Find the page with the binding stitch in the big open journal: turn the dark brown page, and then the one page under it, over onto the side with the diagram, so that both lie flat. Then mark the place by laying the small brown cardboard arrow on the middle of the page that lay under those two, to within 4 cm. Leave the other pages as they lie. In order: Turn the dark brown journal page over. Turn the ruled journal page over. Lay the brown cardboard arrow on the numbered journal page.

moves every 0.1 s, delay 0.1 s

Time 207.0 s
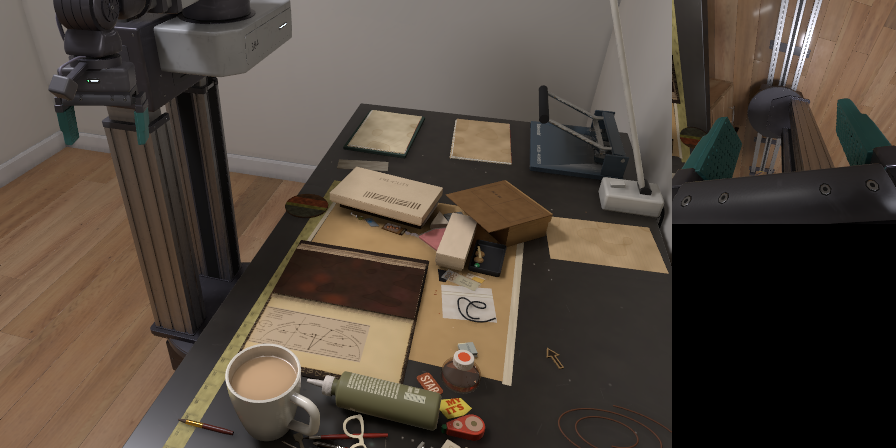C534 R410592439496599488401494488094e417543469

hold
B500505500
B500517500
B500534500
B500548500
B500554500
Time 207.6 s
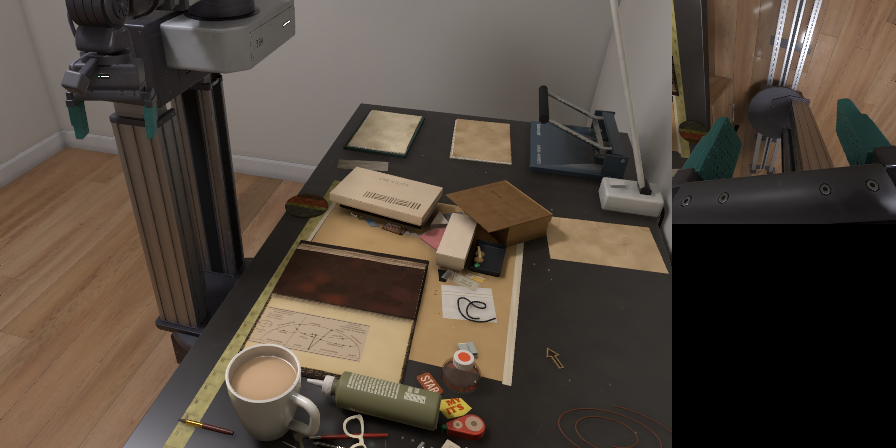C534 R413592450496599488401494488094e421543481

B500552501
B500543501
B500529500
hold
hold
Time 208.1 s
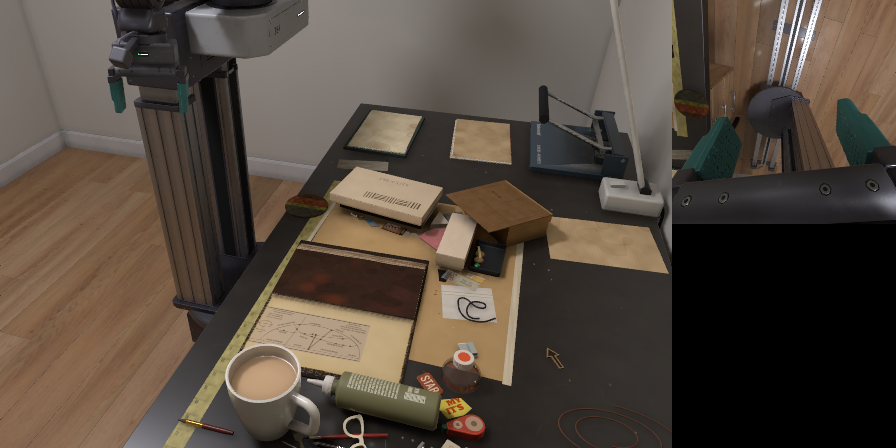C534 R419591469496599487401494488094e426543499

hold
hold
hold
hold
R500500498500499500500
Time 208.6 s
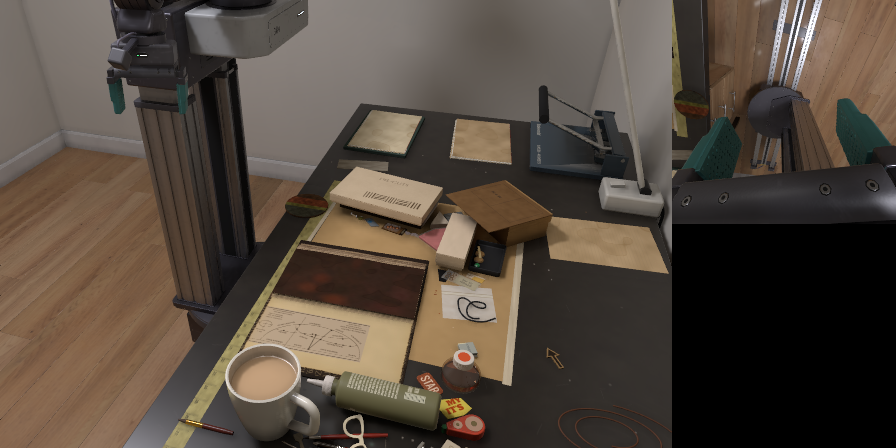C534 R419592468496599488401494488094e426543498

R503499493497493501500
R507498486494486501497
R509498482493482502500
R510498481493481502500
R511497482493481501500
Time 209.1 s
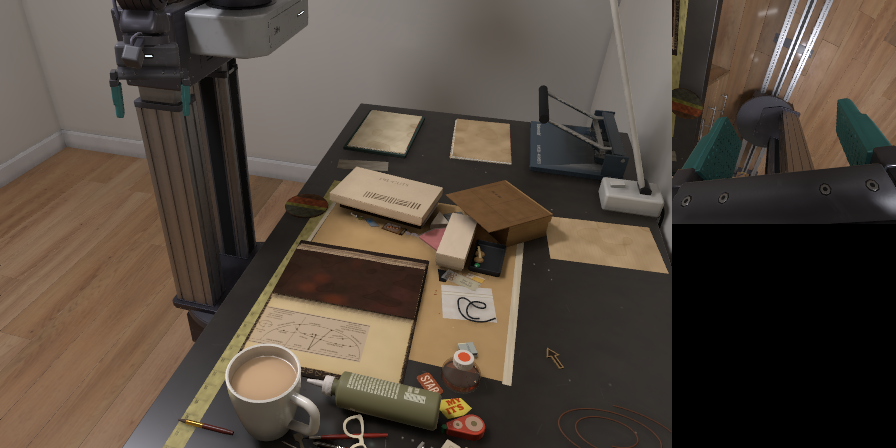C534 R422591461497598479406490466091e428543496

R512497482492481501497
R512496483492481501500
R513496483492481502500
R514496484492481502500
R515496484492481502497
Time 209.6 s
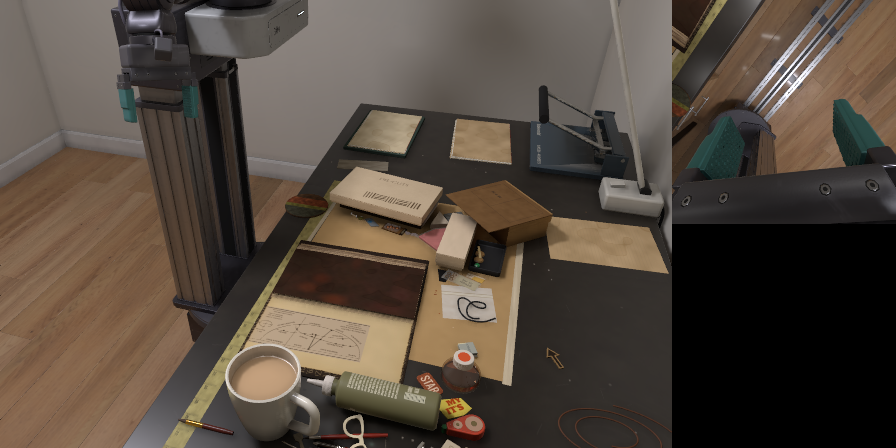C534 R428589453504594466423481439088e430543494

R515496485493482501500
R516495486493482501500
R516495487493482501500
R517495488492481501496
R517495488492481502500
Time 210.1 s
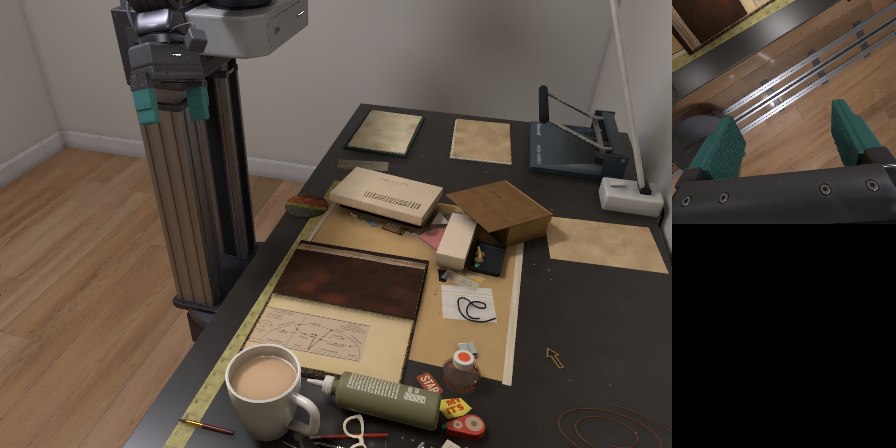C534 R437587446514589458447471421081e433543491

R518495489492481502500
R519495490493481501500
R519495491493481501497
R518495492493481501500
R519495492492482501500
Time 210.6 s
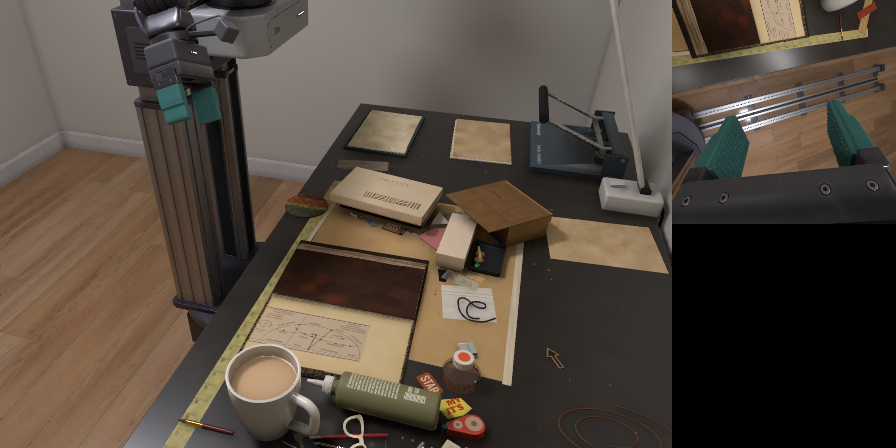C534 R446584441526584453477459412078e435543489

R519495493493482501500
R519495495493481502497
R519494496493481502500
R519495497492481501500
R519495497493481501500
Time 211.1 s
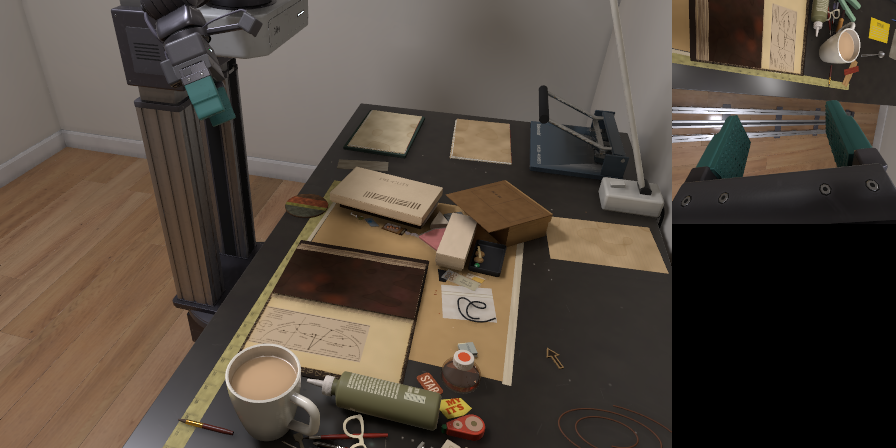C534 R456582438539579454507447415075e438543486

R518496498493481501497
R518495499493481501500
R518496500492481501500
R518496501492481501500
R518496502493482502497
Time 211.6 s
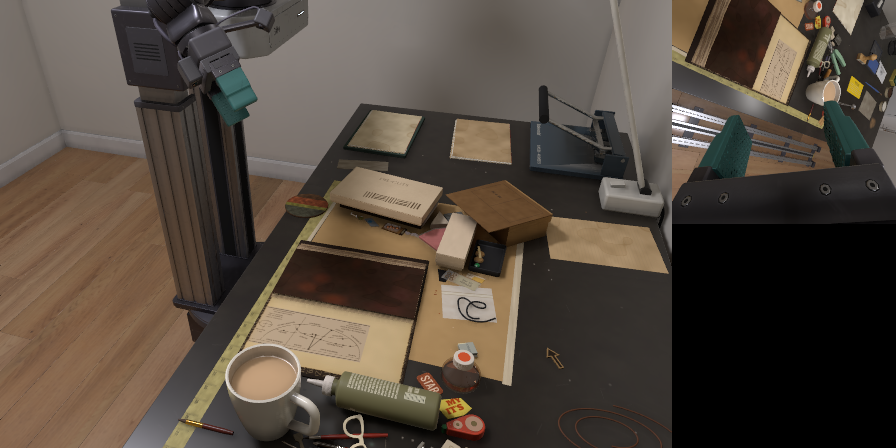C534 R465580438552575459534437430072e440543483

R517496503493481502500
R516497504493481502500
R515498504493481501500
R515498505493481501497
R515498505493481501500
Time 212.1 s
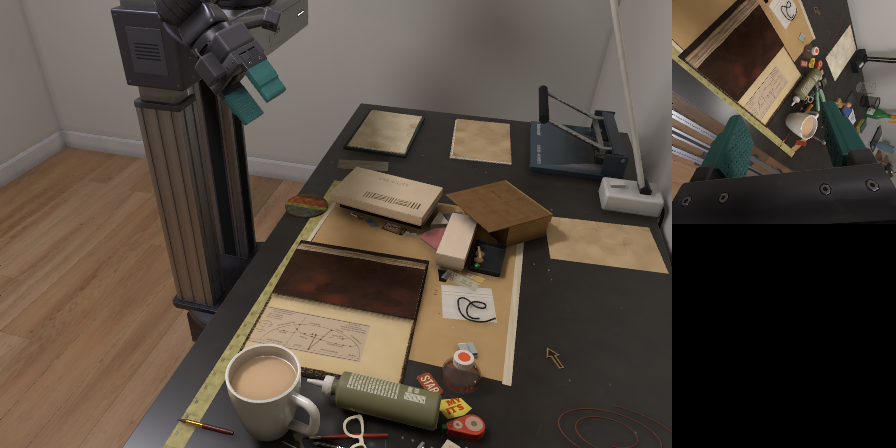C534 R473578440562572468556432453066e443543481

R514498506493481502500
R513498506493481502500
R511499506494482501500
R507499504496489501500
R503500502498495500497
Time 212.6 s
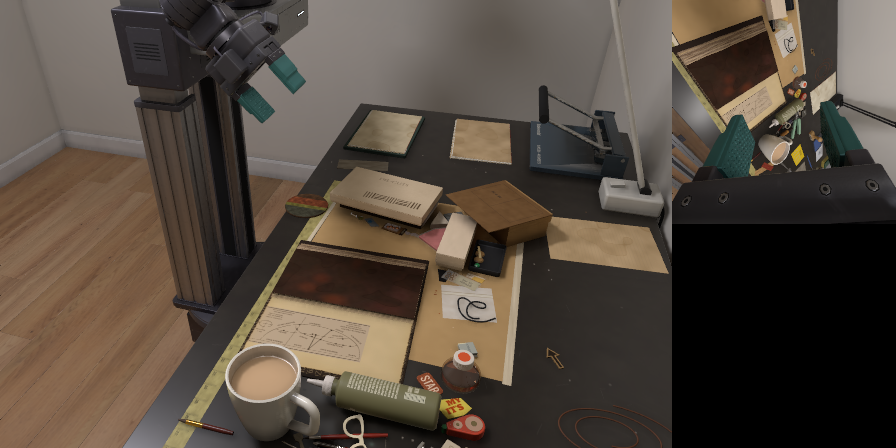C534 R479578443568571480568429479066e445543478

R500499501500499500497
R500500500500500500497
R500500500500501500497
R500500500500500500497
hold
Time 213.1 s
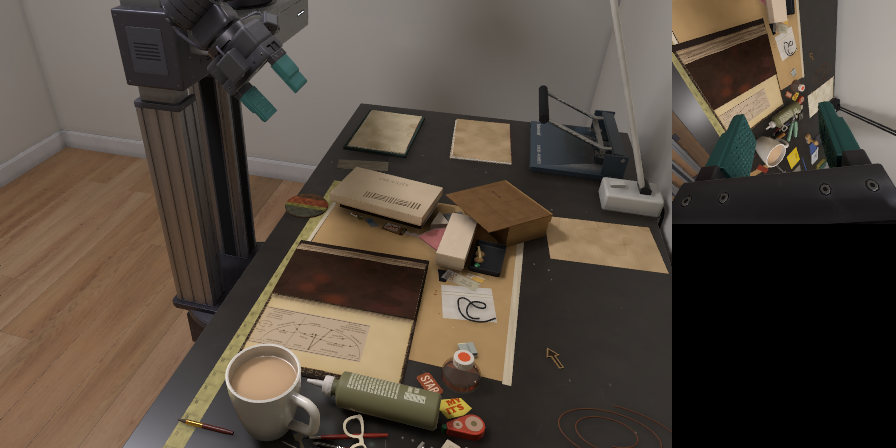C534 R479578443568571480568429480063e445543478

hold
hold
R500501500
R500503500
R500506500e500507500
R500511500e500511500
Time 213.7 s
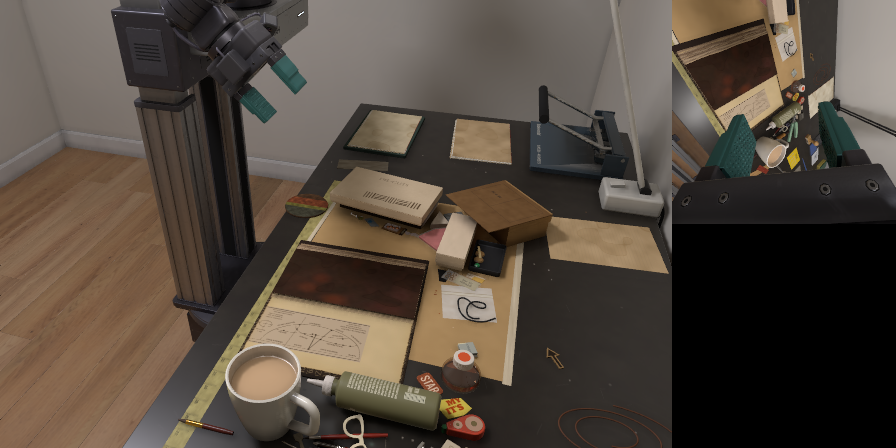C534 R479579443568571480568429480063e445544478

R500516500e500517500
R500521500e500521500
R500525500e501523500
R500529500e502524499
R500530500e502524499
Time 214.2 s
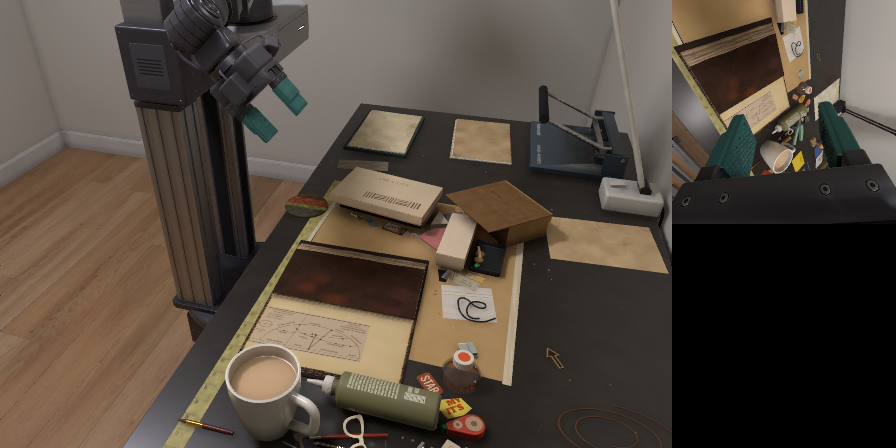C534 R479589443567571480569430480063e446554478

R500529500e502524499
R500528500e500524500
R500528500e501524500
R500528500e500524500
R500528500e500524500
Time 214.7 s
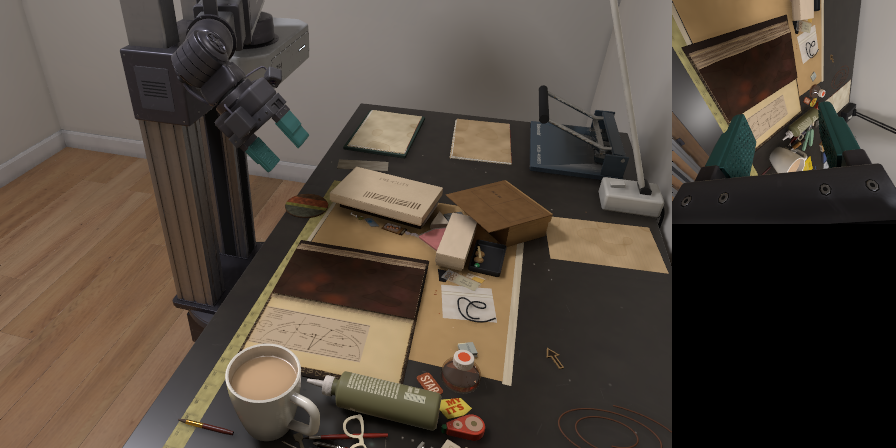C534 R479602443566572480569431480063e446567478

R500527500e500524500
R500528500e500524500
R500528500e500524500
R500527500e500524500
R500529500e500524500
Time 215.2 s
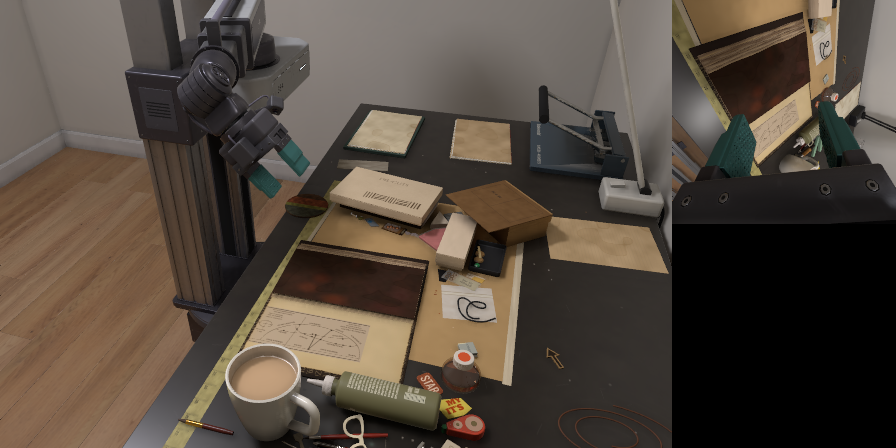C534 R479614443567572480569431480063e446579478

R500528500e500524500
R500528500e500524500
R500528500e500524500
R500528500e500524500
R500528500e500524500
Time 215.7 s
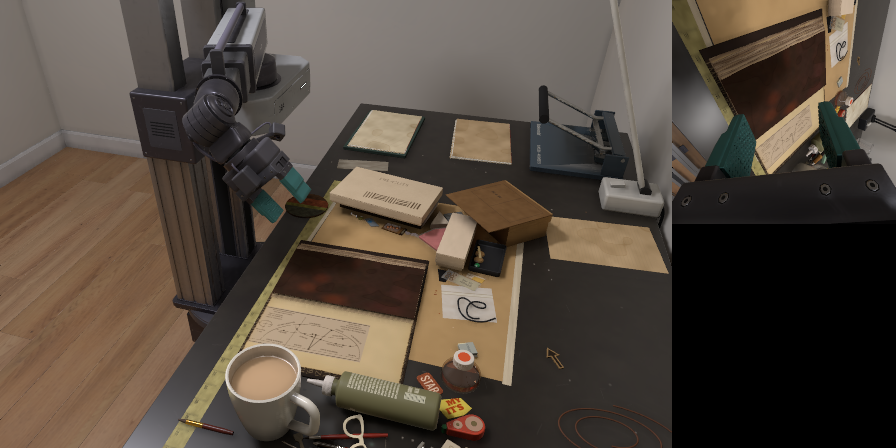C534 R479627443566572480569431480063e446592478

R500527500e500524500
R500528500e500524500
R500527500e500524500
R500526500e499524500
R499522500e498524501
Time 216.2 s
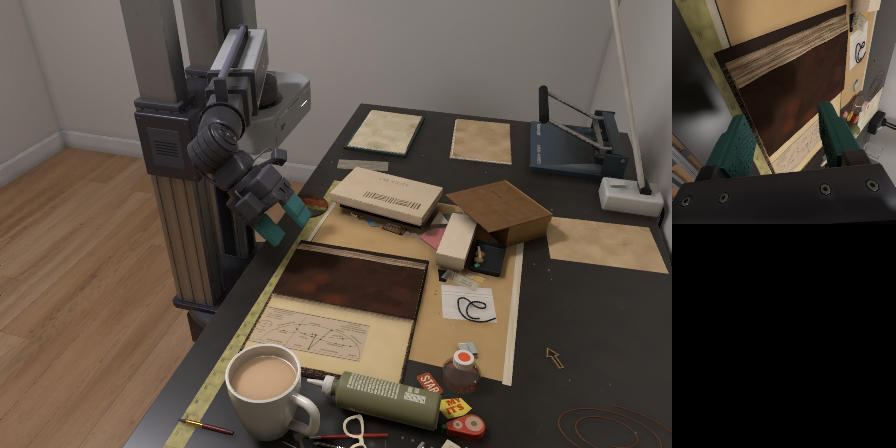C534 R479639443567572480569430480063e446604478

R500517500e498519501
R500510500e499511500
hold
hold
R500500500
hold
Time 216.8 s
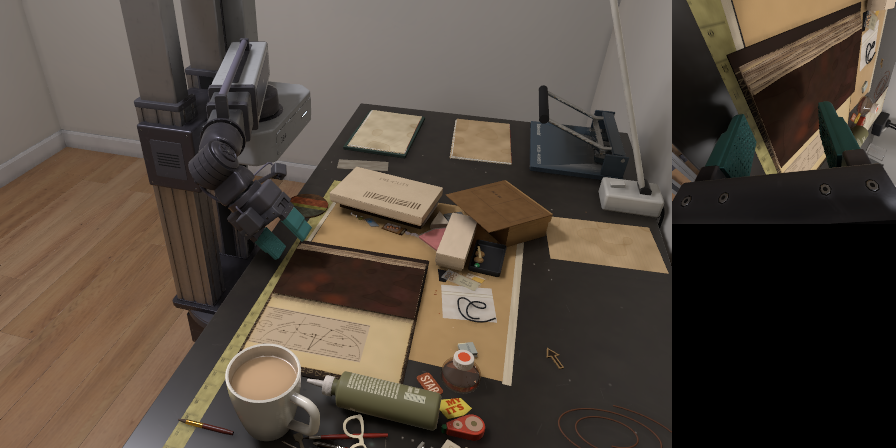C534 R479644443568571480568429480063e445610478

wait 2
R500501500
R500502500
R500502500
R500503500
R500504500
R500505500
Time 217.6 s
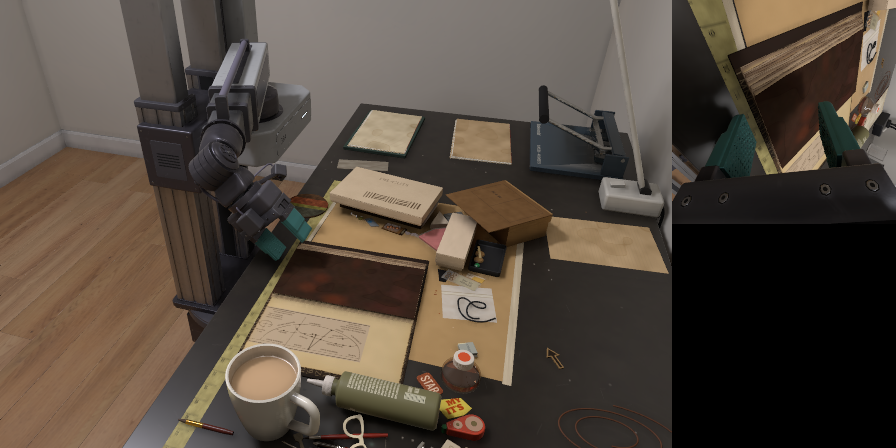C534 R479645443568571480568429480063e445611478

R500504500
R500505500
R500505500
R500500500e500500500
R501499500500500500505
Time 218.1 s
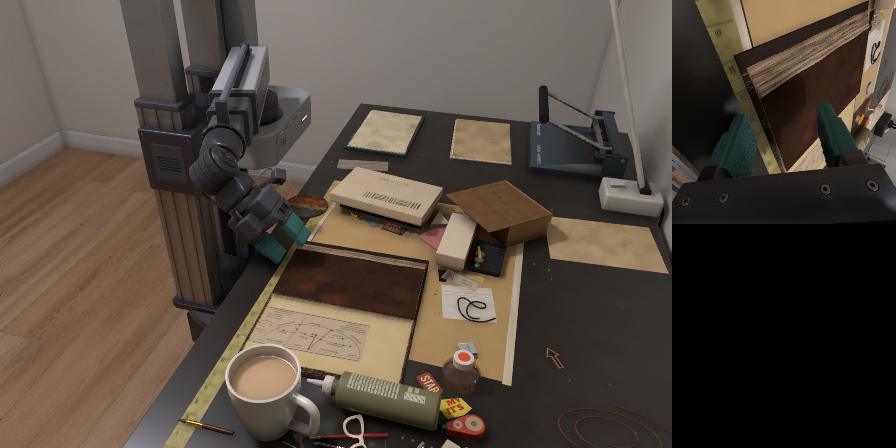C534 R479647443568571480568429480059e445613478

hold
R500500500
hold
R500500500500500500492
hold
hold
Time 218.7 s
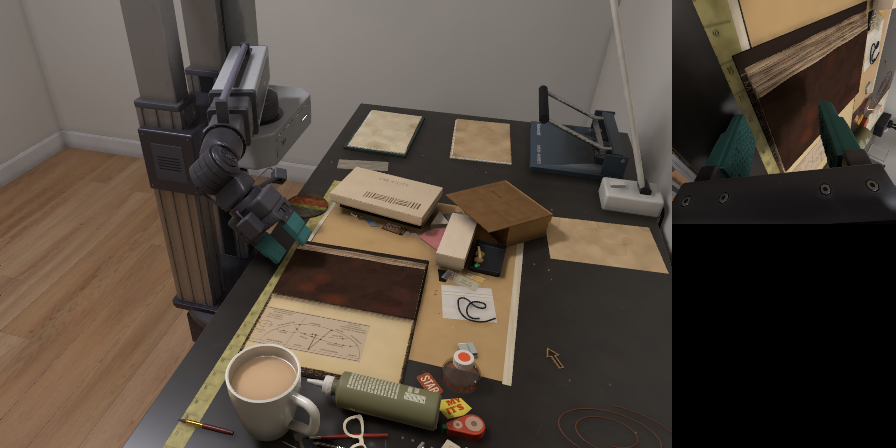C534 R479647443568571480568429480063e445612478

hold
R500500500
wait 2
R503500504500499500500
R507500506
R509500505500498500500
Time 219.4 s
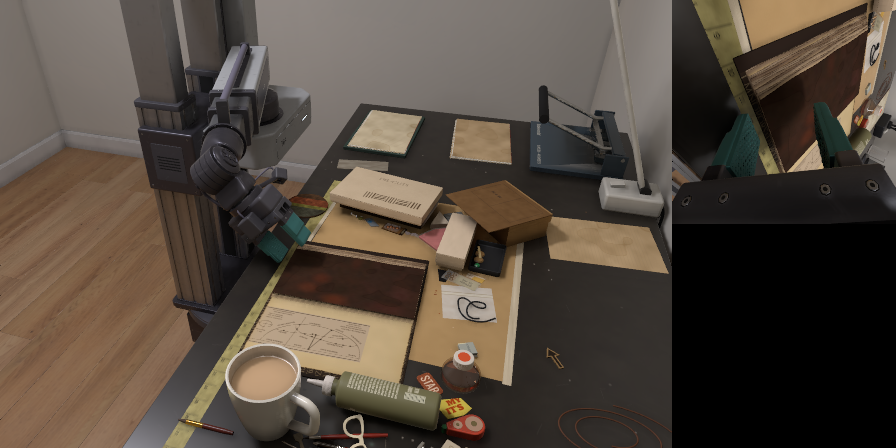C534 R480647444568571480568429481055e446612479

R508500501
R506500499500498500500
R504500499
R503500499
R503500499
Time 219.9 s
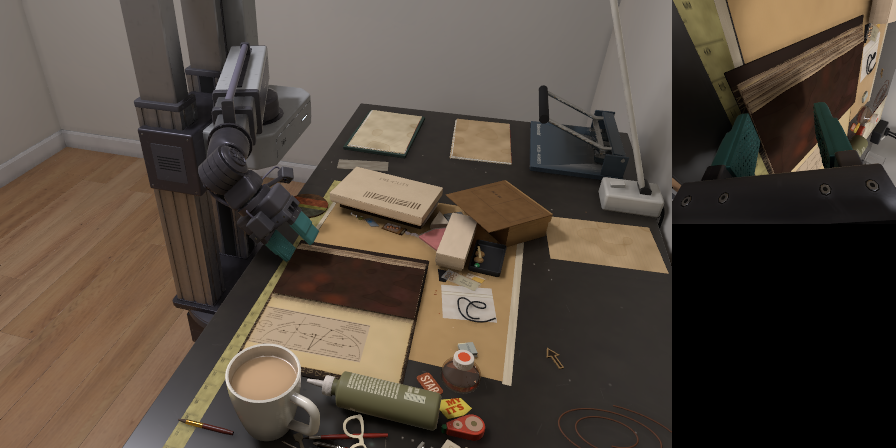C534 R483647444568571482569429482055e448612478

R503497499500500498500
R502494500499501495500
R500491500500502492500
R500490500501503492500
R500493499501502494500
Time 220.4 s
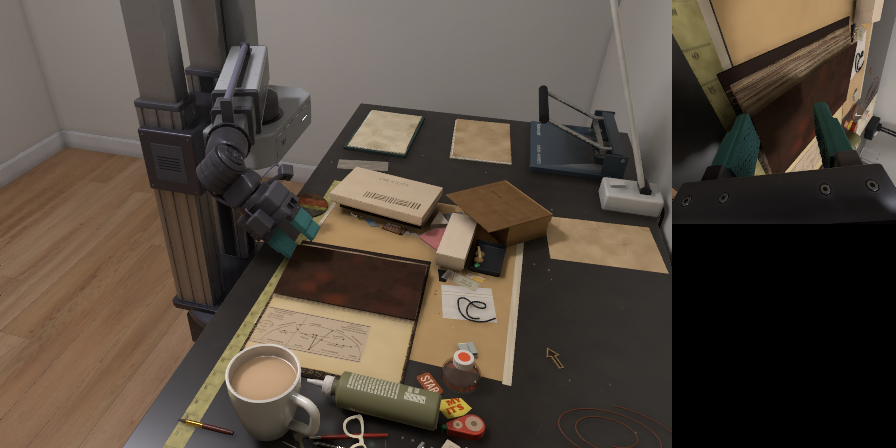C534 R484644444574565481562424481055e447612479

hold
hold
hold
R499495496504504495500
R498490493508508490500
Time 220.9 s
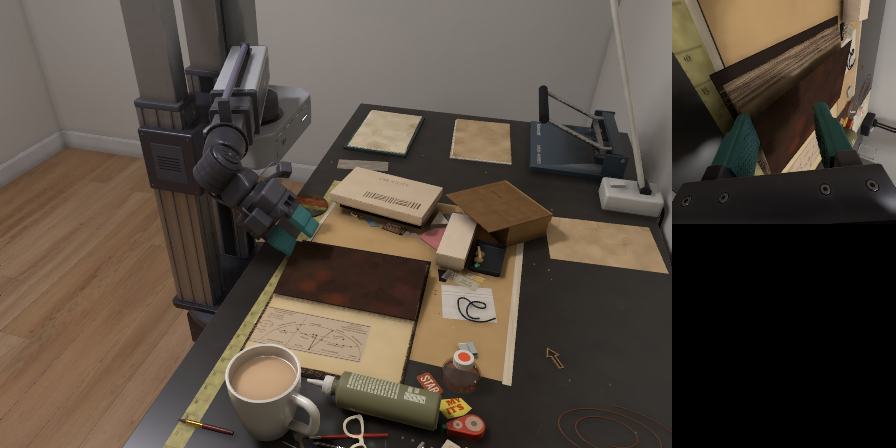C534 R484642444576562480558422478055e446612478

R497488490511510488500
R497488490512510488497
R497488489512510488500
R496487489512509488494
R495488488513509488500
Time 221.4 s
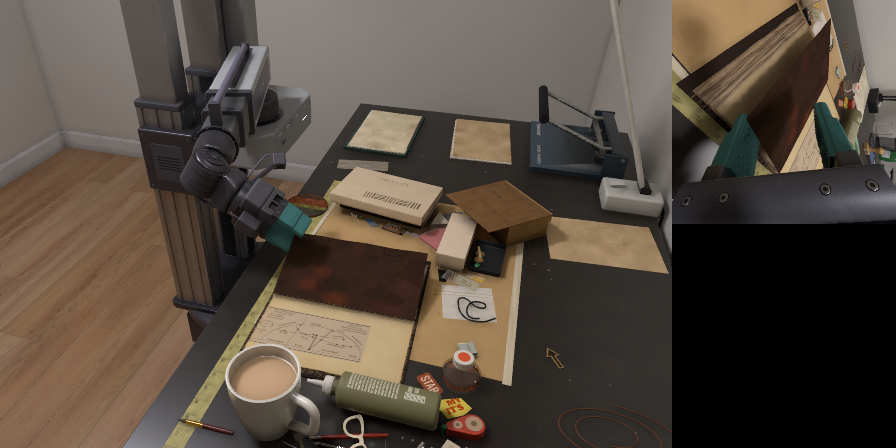C534 R482636438584550478535419453055e441612474

R495489488514509489491
R495490488514508490500
R495492488514508490497
R494493488515508491500
R494493488516508491495
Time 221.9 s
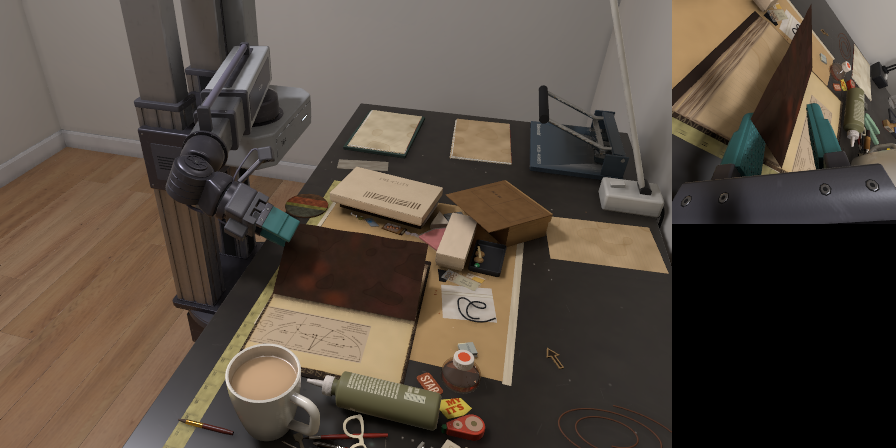C534 R479632432588540476513430430043e437612469

R494494488516508492500
R495495488516507492495
R495496489516507493500
R495497489517507493496
R495497489517507494500
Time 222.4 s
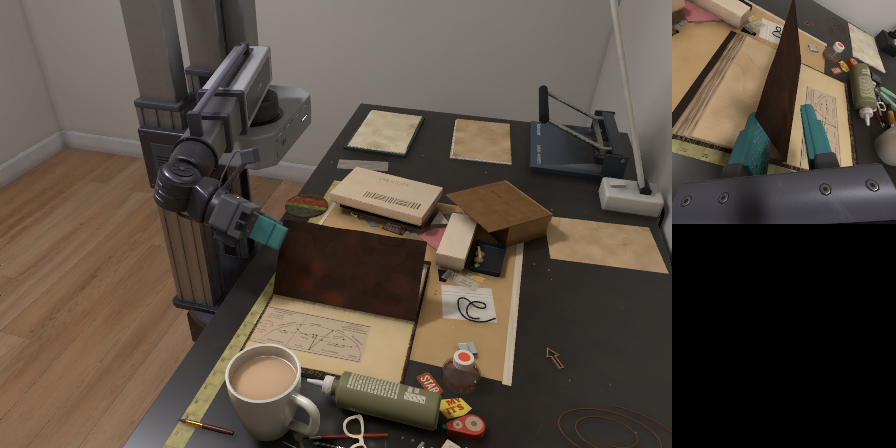C534 R476630427590536476495453412029e434612463

R495498489517507494497
R496498489517507494500
R496499488517507494500
R495499486517506495500
R494500485517506495503
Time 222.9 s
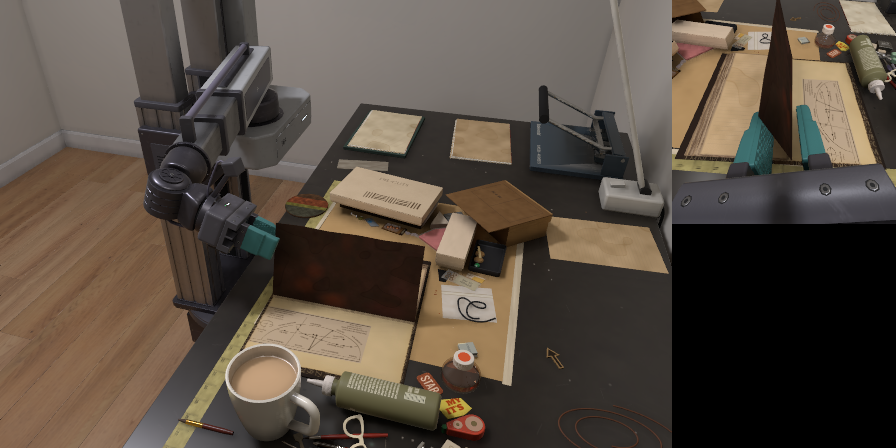C534 R474629420591534476481483403026e432612457

R493502483517503497500
R493504482516498499510
R491508481513491503500
R489512481509487506513
R487516478505485510500
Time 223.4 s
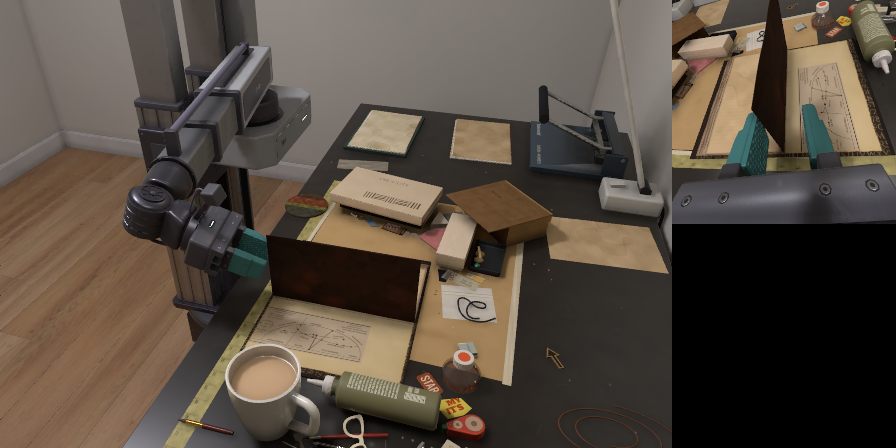C534 R470632411591540491487507401039e428612441

R487520476501486513500
R488523477499488516500
R489525480497491517500
R490525484496493518500
R490525488495495519503
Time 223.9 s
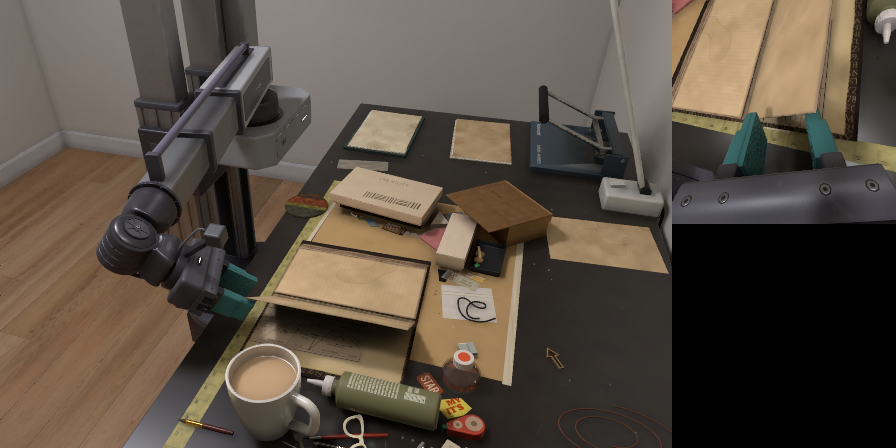C534 R464643401578562507505505400039e429612423

R487522493495496517500
R484516498496497514500
R487509500
hold
R499501500500500501500
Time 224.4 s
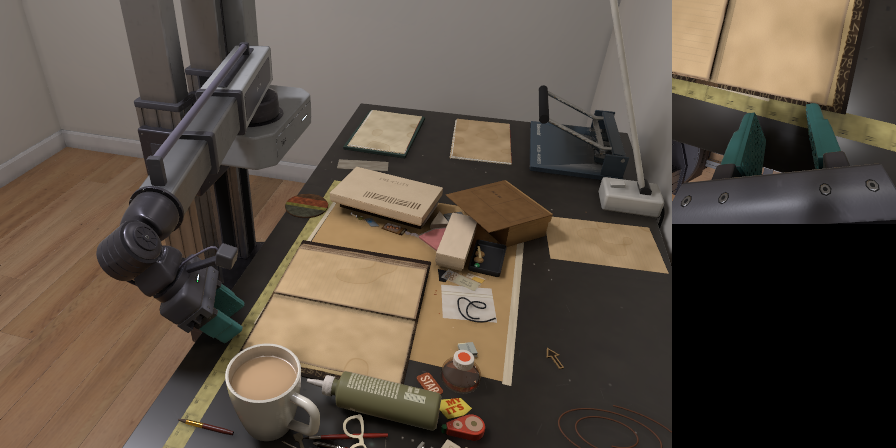C534 R459649399565576506509500400042e429612421

hold
hold
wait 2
R504495510494498495500
R508490519488496491500
R510488527484494490500
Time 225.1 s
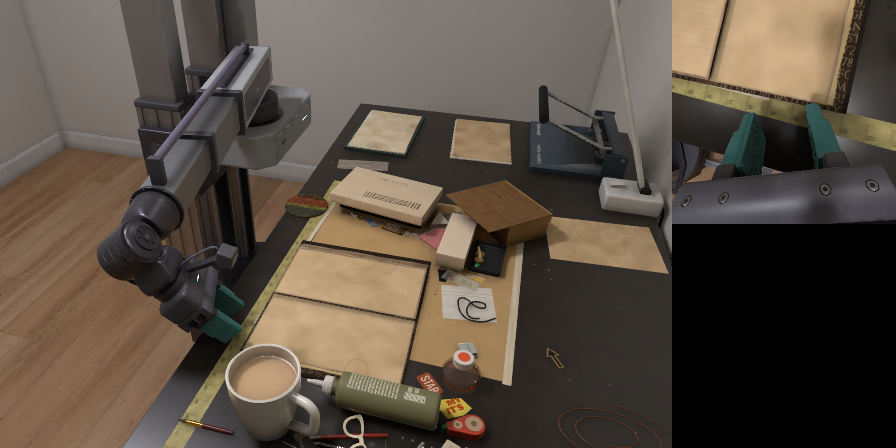C534 R460648401567574504511495401042e429612427

R511490527483493492503
R512492528483492495500
R513495529483491497505
R513497528482491499500
R513497528482491500500
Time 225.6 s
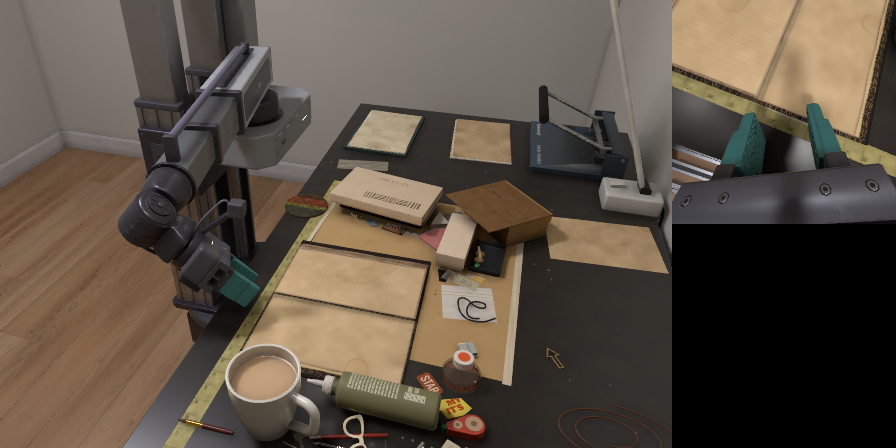C534 R465644415575566493522465409047e432612446

R512498527483490501500
R511499527483490502500
R510499526483489502500
R509500526484489503503
R509501524485489504500
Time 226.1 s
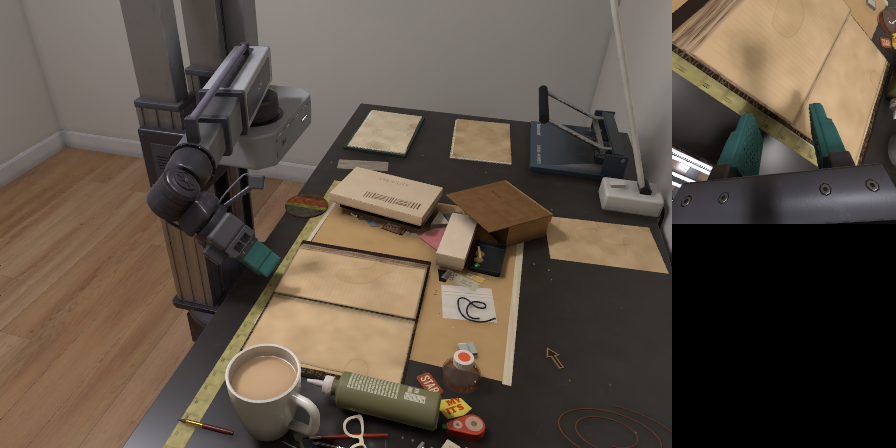C534 R471644429575564486537441429047e436612462

R509502522485489505500
R509503519485488506500
R509504517485489506500
R510504515485489507500
R511504515486489507500
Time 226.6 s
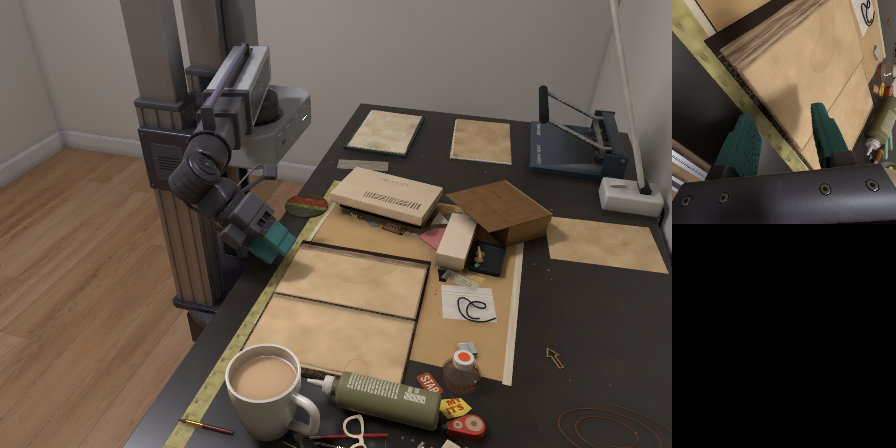C534 R475645439572567483555429456050e441612474

R513505514486488507500
R513505513487489507500
R509503508492493505500
hold
hold
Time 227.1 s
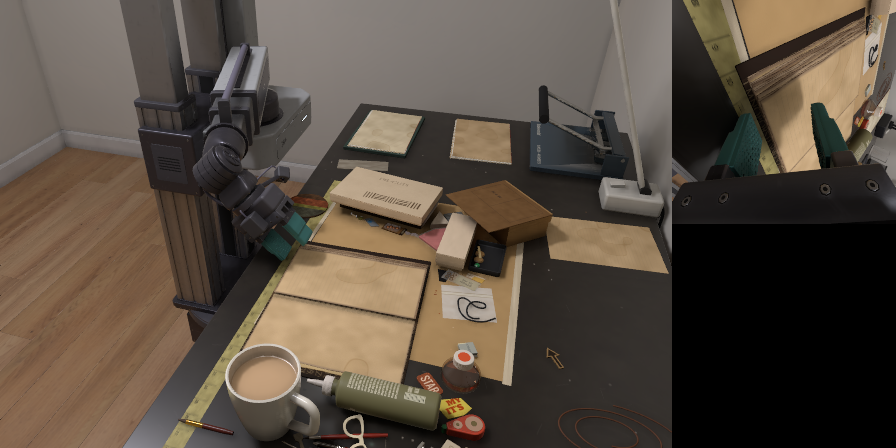C534 R481647445568571480568429480050e447612479

hold
R500499500500500500505
hold
hold
hold
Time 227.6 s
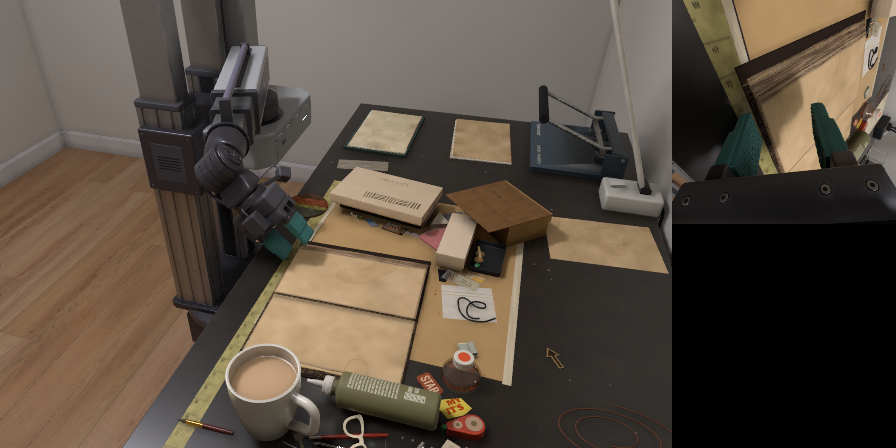C534 R481647445568571480568429480050e447612479

hold
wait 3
R500500500500500500496
hold
hold
hold
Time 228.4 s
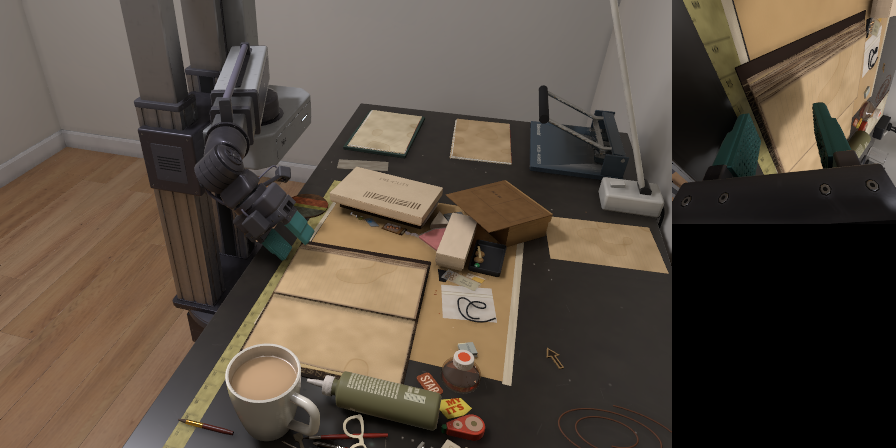C534 R481647445568571481568429480051e447612479

R500500500500500500507
hold
hold
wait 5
R505500499500499500500
R509500498500498500500
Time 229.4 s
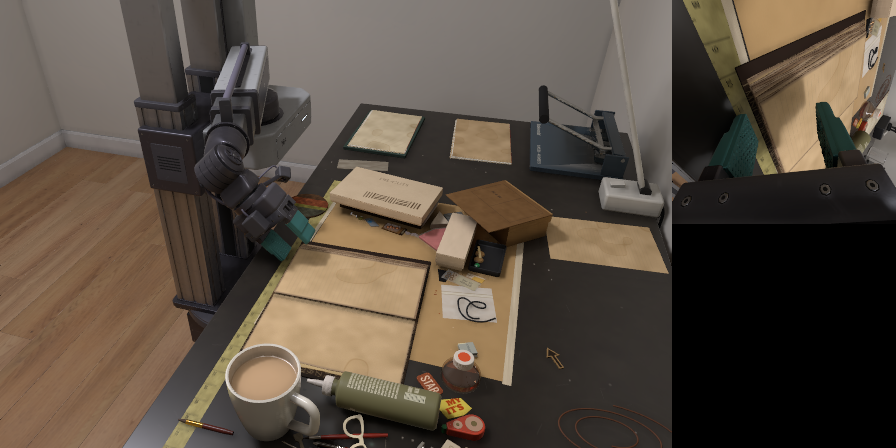C534 R481647445568571481568429480058e447612479

R509500498
R506500499
R504500499500499500500
R503500499
R502497500499500498500
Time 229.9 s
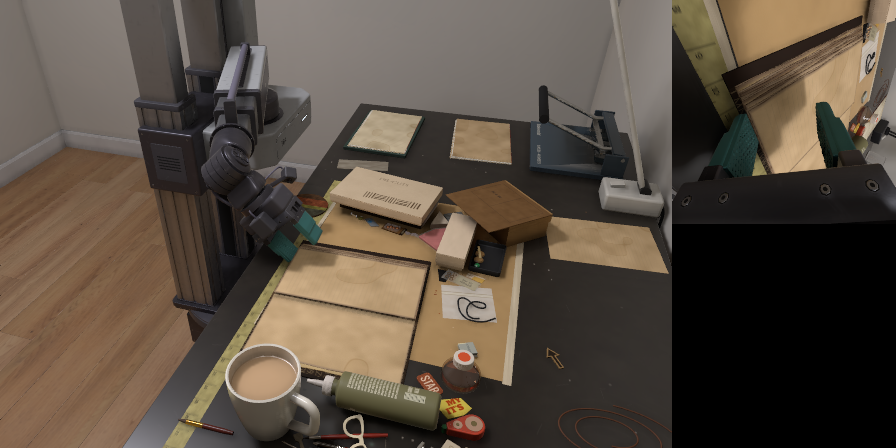C534 R484647444568571482568429482058e450612478

R501494500499502495500
R500491500500503493500
R500489498501504491500
R500488495504506489500
R498487493508508487500
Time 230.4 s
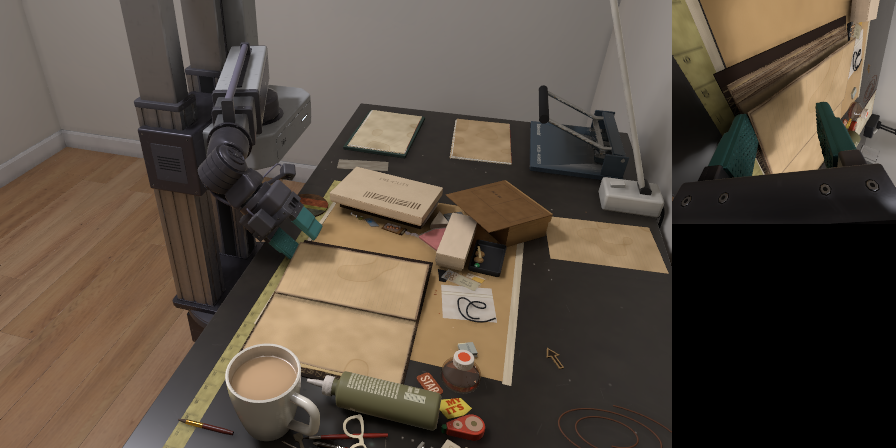C534 R485643444575563479560423479059e447612479

R497487491510509487500
R496487490511510487495
R496488489512510488500
R495488489513509488490
R495489489513508489500
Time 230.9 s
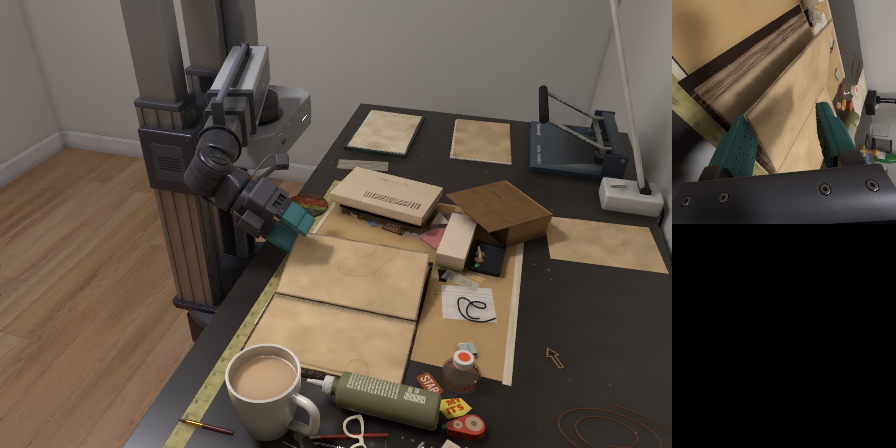C534 R483637439583551477537419455059e442612475

R495490488513508489486
R495491488514509490500
R494492488515509490500
R494493488515508491500
R495494488515507491500
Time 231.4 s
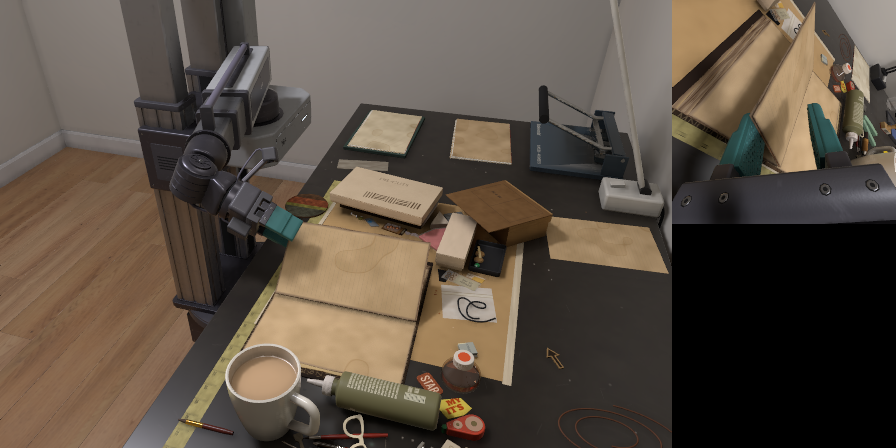C534 R480632433588541476515429432045e438612469

R495494488515507492500
R494494487515507492497
R494494487516507492500
R495495486516507492500
R495496486517507493500
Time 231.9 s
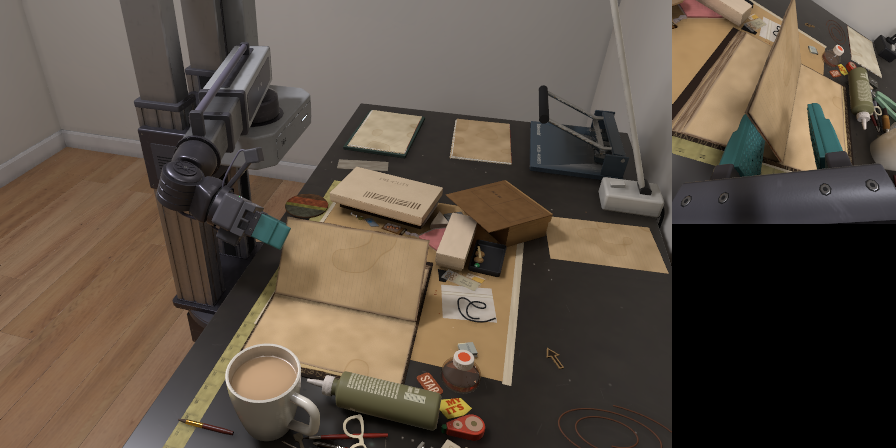C534 R477630427590535475497449414043e435612463

R495497486517507494500
R495498488517507494500
R495499489517507495500
R495500489517507495500
R495501490516506496500
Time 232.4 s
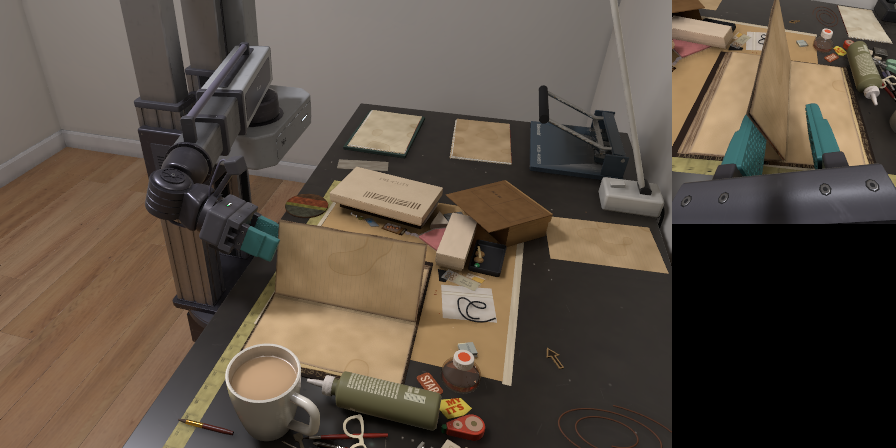C534 R475629420591534475482478404042e433612457

R496501492514505497500
R498501495511504497500
R499500496509504498500
R499500497508503498500
R499500498
